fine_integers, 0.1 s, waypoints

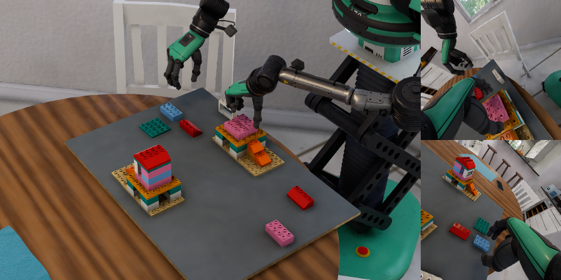R 505 -245 123, 1 0 -100, 100 0 1, 41, tips 15 19 124, 24 75 125, 6 74 125, -10 40 66, -21 39 59. L 449 -43 104, 0 0 -100, 2 100 0, 72, tips 15 -4 124, 23 -90 125, 6 -90 125, -10 -41 60, -22 -40 55. Base. Camera 1376 1079 1162, -46 -64 -62, -81 58 1
50479,-24502,12337,22168,22140,107,4054,1509,1896,12430,2357,7457,12499,622,7444,12519,-963,4028,6609,-2113,3886,5925,44878,-4283,10361,251,31366,-29,7162,1495,-358,12432,2320,-9024,12531,636,-9017,12518,-991,-4131,5984,-2177,-4028,5450,0,0,0

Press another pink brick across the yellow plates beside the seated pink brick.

50456,-24454,12322,22180,22124,89,4093,1504,1911,12429,2362,7476,12502,619,7438,12474,-965,4031,6617,-2110,3887,5942,44805,-7148,11824,304,31404,24,7155,1499,-344,12430,2316,-9057,12528,632,-9053,12519,-991,-3931,6384,-2067,-3950,5825,-7,50,1
